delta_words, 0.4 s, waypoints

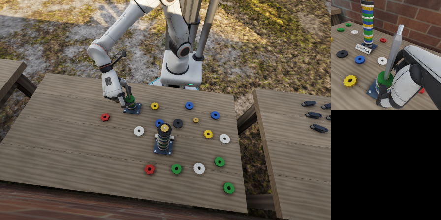R -171 753 488, 42 91 0, 2 -1 -100, 28, tips 24 33 157, 23 101 159, 9 64 89, -14 60 80, -31 60 73. Base. Camera 853, 3 87 49, 100 -4 0

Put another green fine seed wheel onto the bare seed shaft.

R left 45 up 39 near 37 cw 10 open 2t498499504i499502504m500499504r500499502l500499502 B500500500
